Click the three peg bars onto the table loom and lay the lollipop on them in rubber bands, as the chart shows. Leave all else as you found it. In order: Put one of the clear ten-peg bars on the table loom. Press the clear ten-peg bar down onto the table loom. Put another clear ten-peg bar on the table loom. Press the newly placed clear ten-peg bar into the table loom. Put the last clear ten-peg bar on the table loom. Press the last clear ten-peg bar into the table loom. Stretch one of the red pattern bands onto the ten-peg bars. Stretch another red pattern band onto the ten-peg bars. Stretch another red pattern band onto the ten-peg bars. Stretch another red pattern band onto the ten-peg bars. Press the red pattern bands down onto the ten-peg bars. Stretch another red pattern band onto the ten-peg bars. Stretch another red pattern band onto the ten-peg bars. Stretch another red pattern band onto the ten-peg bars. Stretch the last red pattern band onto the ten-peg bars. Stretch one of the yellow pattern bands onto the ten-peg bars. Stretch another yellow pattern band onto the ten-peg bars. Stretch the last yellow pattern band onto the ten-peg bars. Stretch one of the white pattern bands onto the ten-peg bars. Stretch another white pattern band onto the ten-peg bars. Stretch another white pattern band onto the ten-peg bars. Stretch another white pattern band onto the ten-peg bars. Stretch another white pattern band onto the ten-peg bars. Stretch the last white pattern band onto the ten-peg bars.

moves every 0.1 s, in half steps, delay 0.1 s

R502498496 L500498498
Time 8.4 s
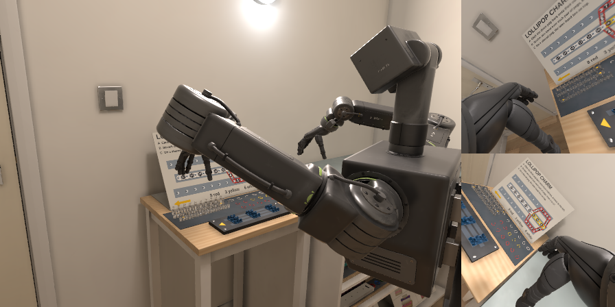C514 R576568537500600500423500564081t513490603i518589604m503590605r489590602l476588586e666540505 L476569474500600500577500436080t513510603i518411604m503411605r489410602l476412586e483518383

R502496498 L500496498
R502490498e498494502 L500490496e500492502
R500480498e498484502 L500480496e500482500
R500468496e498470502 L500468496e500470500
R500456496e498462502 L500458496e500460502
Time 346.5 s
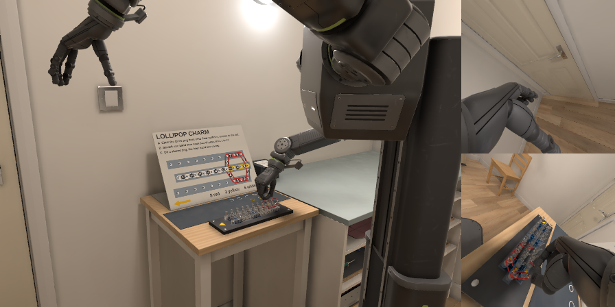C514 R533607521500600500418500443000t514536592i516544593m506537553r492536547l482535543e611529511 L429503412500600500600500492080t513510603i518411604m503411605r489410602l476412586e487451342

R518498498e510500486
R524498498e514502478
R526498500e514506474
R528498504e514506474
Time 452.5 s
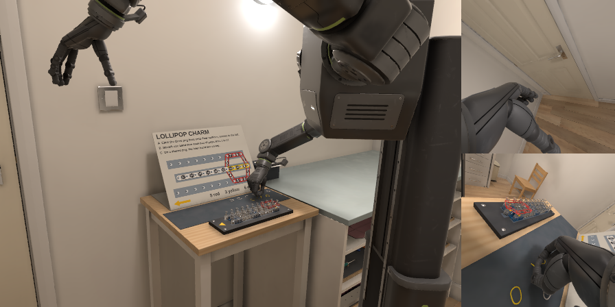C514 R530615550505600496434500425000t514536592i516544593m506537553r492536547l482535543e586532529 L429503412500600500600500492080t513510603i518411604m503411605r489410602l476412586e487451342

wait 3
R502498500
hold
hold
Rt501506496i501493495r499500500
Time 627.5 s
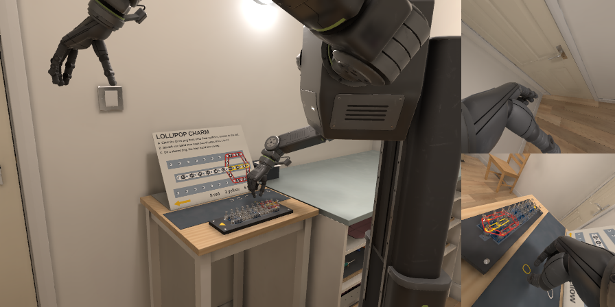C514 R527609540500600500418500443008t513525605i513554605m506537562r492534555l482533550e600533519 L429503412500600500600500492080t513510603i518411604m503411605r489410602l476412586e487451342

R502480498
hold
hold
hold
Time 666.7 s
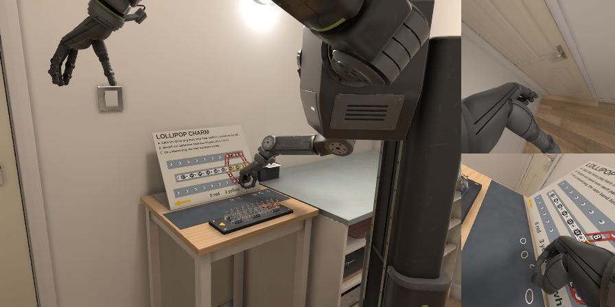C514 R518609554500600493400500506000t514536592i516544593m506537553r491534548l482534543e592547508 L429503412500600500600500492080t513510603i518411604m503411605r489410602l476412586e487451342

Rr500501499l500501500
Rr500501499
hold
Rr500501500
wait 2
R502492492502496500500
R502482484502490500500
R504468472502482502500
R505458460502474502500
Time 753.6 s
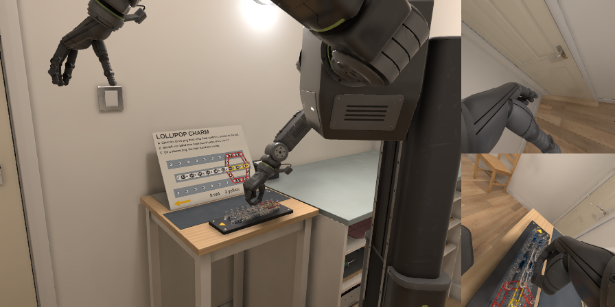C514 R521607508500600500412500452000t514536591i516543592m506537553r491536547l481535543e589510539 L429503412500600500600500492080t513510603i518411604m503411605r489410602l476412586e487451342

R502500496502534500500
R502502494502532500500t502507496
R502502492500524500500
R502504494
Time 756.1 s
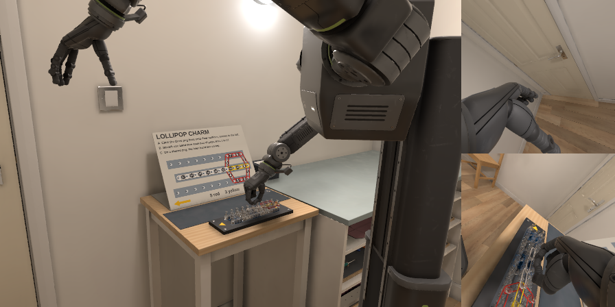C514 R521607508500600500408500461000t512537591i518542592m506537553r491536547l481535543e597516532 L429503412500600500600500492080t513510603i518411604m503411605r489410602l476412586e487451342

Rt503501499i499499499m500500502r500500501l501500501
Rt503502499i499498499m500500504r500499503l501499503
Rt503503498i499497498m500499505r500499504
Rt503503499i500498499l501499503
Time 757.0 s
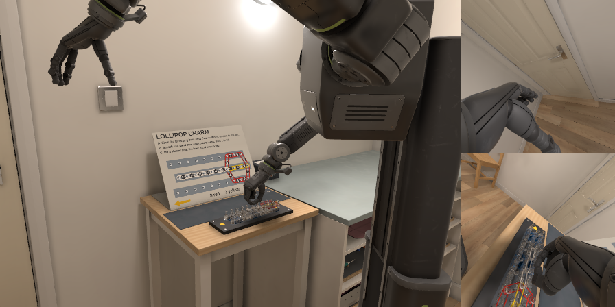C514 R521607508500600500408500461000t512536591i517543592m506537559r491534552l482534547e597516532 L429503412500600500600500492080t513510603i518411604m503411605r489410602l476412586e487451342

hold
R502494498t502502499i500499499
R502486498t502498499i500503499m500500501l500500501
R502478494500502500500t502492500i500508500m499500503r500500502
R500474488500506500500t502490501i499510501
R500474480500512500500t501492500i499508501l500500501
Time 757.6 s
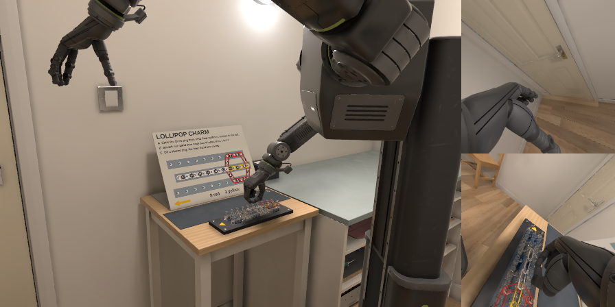C514 R521605508500600500408500461000t514533590i516546591m506537560r491534553l482534548e598515532 L429503412500600500600500492080t513510603i518411604m503411605r489410602l476412586e487451342

R500478472500518500500t500496500m500500501r500500502l500500501
R500480472500520500500
R500486476502518502500i499500500r500500501
R500490484l500499501
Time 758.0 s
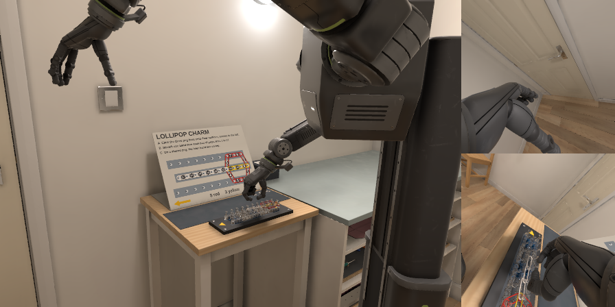C514 R521602505500600499405500469007t514526590i515554592m505537562r492534555l482534549e605520525 L429503412500600500600500492080t513510603i518411604m503411605r489410602l476412586e487451342

R500494490500506500500t500501500i499499500
R502498496i500499500
hold
hold
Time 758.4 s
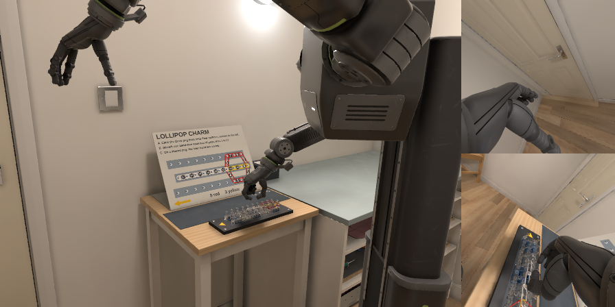C514 R520600503500600500403500474006t514526590i515553592m505537562r492534556l482533550e608523520 L429503412500600500600500492080t513510603i518411604m503411605r489410602l476412586e487451342

hold
R502498498
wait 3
R502500510500502500500
R504500524500506500500
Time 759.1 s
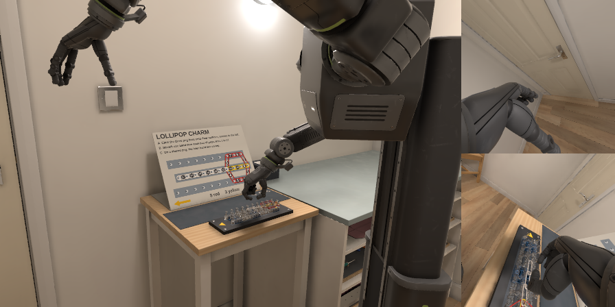C514 R521600503500600500403500474006t514527590i515553592m505537562r492534556l482533550e608523520 L429503412500600500600500492080t513510603i518411604m503411605r489410602l476412586e487451342

R509502552498510500500e498478516
R513502578498516500500e496464526
R516504602496520500500e493458532
R518504616496524500500e494466524
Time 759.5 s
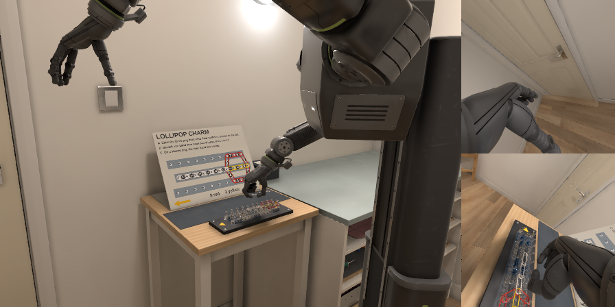C514 R522601510500600499402500479006t514527590i515553592m505537562r492534556l482533550e608519522 L429503412500600500600500492080t513510603i518411604m503411605r489410602l476412586e487451342

R518506626498526500500e498484510
R520506628498526500500e504508492
R520504626498526500500e508536474
R520504620498524500500e507558460
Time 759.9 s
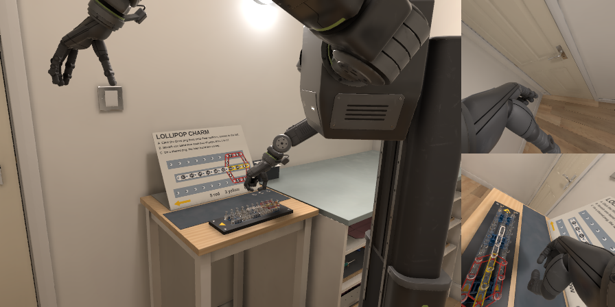C514 R524602530500600496400500493006t514527590i515553592m505537562r492534556l482533550e607515525 L429503412500600500600500492080t513510603i518411604m503411605r489410602l476412586e487451342

R518504606498522502500e499568456
R515504590498518502500e489568462
R513510572498514500500e482552476
R511518560498512500500
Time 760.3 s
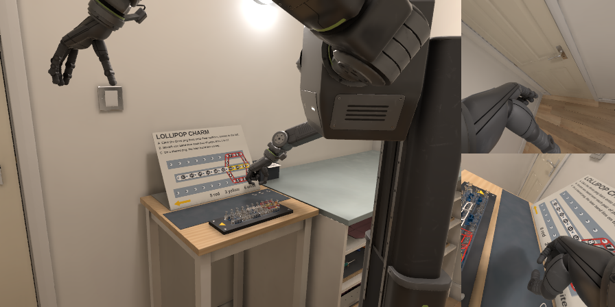C514 R527603549499600494400499506006t514527590i515553592m505537562r492534556l482533550e607525519 L429503412500600500600500492080t513510603i518411604m503411605r489410602l476412586e487451342

R509528546
R507538534
R504536522
R502526512502502498500
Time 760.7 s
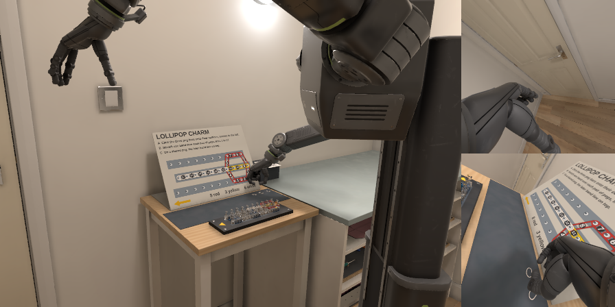C514 R528607558499600493401499511006t514527590i515553592m505537562r492534556l482533550e603531518 L429503412500600500600500492080t513510603i518411604m503411605r489410602l476412586e487451342

R502514506
hold
hold
hold
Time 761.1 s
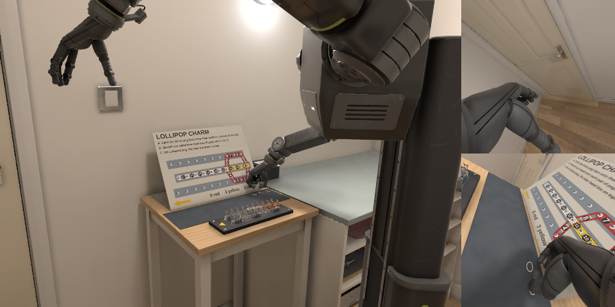C514 R528611560499600493401500512006t514527590i515553592m505537562r492534556l482533550e600533518 L429503412500600500600500492080t513510603i518411604m503411605r489410602l476412586e487451342

hold
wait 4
R500508496t500503500i500496500
R498518494
R496528494500500502500
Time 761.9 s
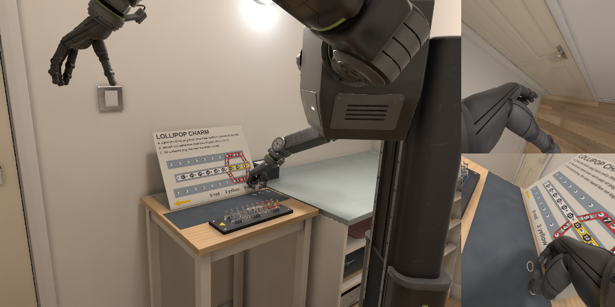C514 R528612560500600493401500512004t514528590i515552592m505537562r492534556l482533550e600533518 L429503412500600500600500492080t513510603i518411604m503411605r489410602l476412586e487451342

R496530494t501501499i501497498r500500499
R498526494t500499500i500499499r501500500
R500520494500498500500t500499500i500498499r500500499
R500510490500496500500t500502499i500496499m500500498r500500498l501500499
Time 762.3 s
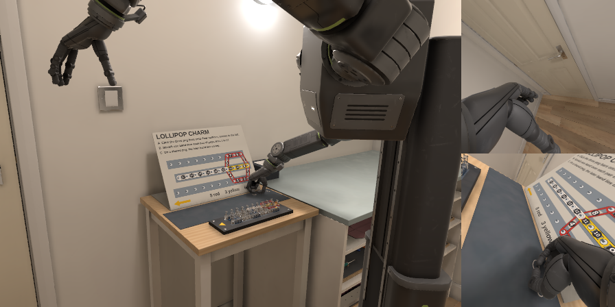C514 R527617559499600493401500511001t515529590i515549591m505537562r492534555l482533550e598536517 L429503412500600500600500492080t513510603i518411604m503411605r489410602l476412586e487451342

R500504486500492500500t500501501i500500501m500500501r499500500l501500500
R500500484500482500500t500502500i500499500m500499500
R502498486500472500500t500500501i500502501m500500501r500500501l500500501
R502498490500462500500
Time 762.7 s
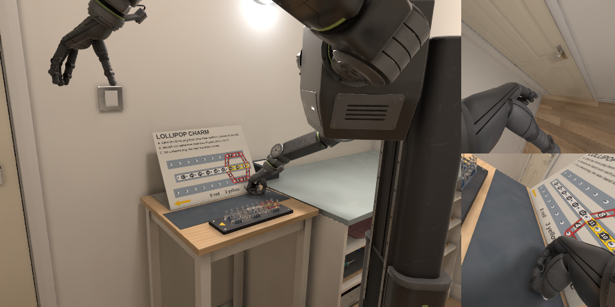C514 R527618557499600493400500505000t515530590i515548591m505536562r491534555l482533550e597537517 L429503412500600500600500492080t513510603i518411604m503411605r489410602l476412586e487451342

R502498492500456500500i500502501
R502498492500452500500
R504498492500450500500
R504498494500450500500i499501500
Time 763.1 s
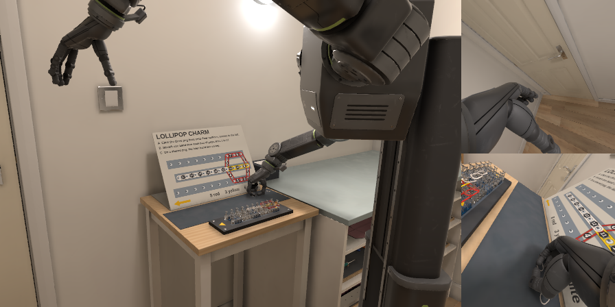C514 R527618556501600493402500480000t515530591i516549592m505537562r492534555l482533550e594538519 L429503412500600500600500492080t513510603i518411604m503411605r489410602l476412586e487451342

R506498494500450500500
R506500494500450500500
R508498494500450500500
R508498496500450500500
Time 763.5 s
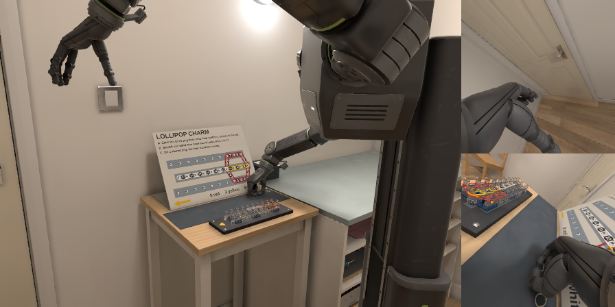C514 R528618555503600494412499453001t515530591i515550591m505537562r492534555l482533550e588537523 L429503412500600500600500492080t513510603i518411604m503411605r489410602l476412586e487451342

R508498498500450500500
R508498498500454500500i500499501e462484531
R508498500500458498500e465478533
R508498498500466498500i500498500e470478530
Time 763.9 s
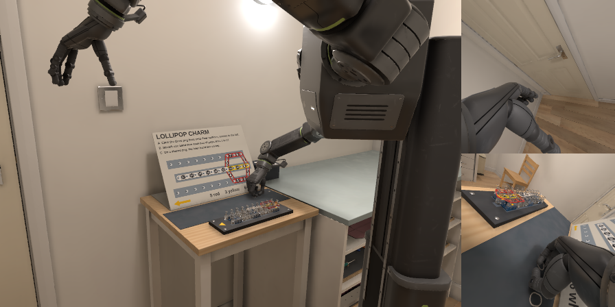C514 R529617555504600495428499430001t515530591i515550592m505537562r492534555l482533550e582536527 L429503412500600500600500492080t513510603i518411604m503411605r489410602l476412586e487451342

R508498500500474498500e476484522
R504494498500482500500i500497499e486486516
R502488498500490500500
R498480498e500480514
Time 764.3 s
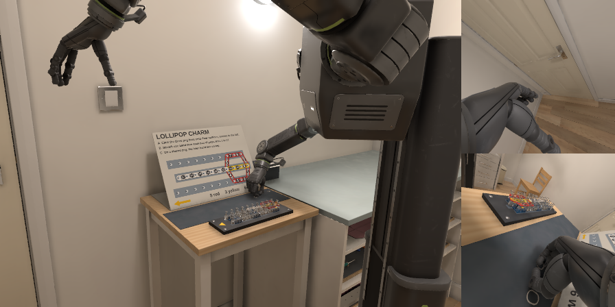C514 R529617555505600495439500420000t515530591i515549592m505537562r492534555l482533550e579533531 L429503412500600500600500492080t513510603i518411604m503411605r489410602l476412586e487451342

R498478498500498500500e504476514
Ri500501500
R500490498
hold
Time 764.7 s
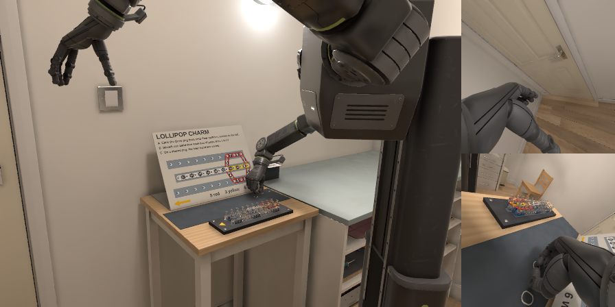C514 R529614555506600496441500420000t515530591i515549592m505537562r492534555l482533550e579530533 L429503412500600500600500492080t513510603i518411604m503411605r489410602l476412586e487451342

hold
hold
R502498498500504500500t500497500i500502500
R502496498500512500500i500503500
R504496498500522500500t500497500
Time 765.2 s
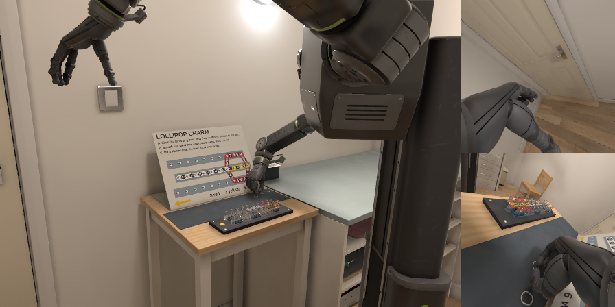C514 R529614555506600495440500420002t515529591i515550592m505537562r492534555l482533550e579529533 L429503412500600500600500492080t513510603i518411604m503411605r489410602l476412586e487451342

R506494498500534500500
R506494496500542500500
R506492496500548500500
R506492496500550502500
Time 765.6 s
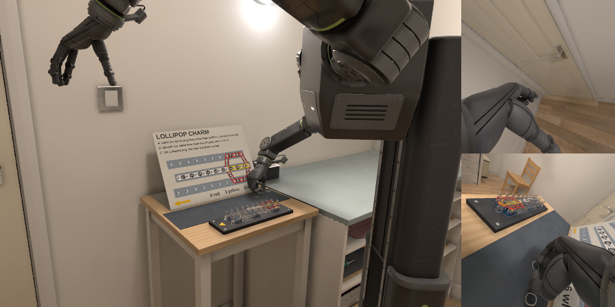C514 R529614555505600494426500433005t515527591i515552592m505537562r492534555l482533550e584529532 L429503412500600500600500492080t513510603i518411604m503411605r489410602l476412586e487451342

R506492498500550502500
R506492498502550502500e546488483
R504492498502550500500
R506492496500550500500
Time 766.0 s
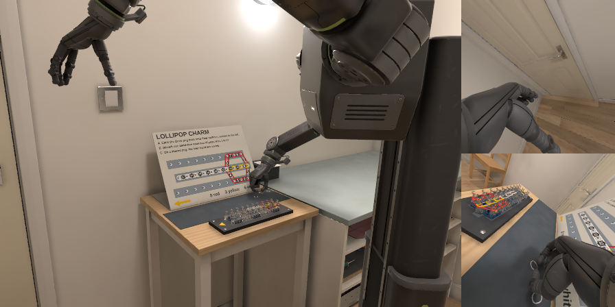C514 R530612555503600494410500457005t515527591i515552592m505537562r492534555l482533550e592528529 L429503412500600500600500492080t513510603i518411604m503411605r489410602l476412586e487451342

R506492496500550500500
R506492496500550502500
R506494496500546502500
R506494496500540502500
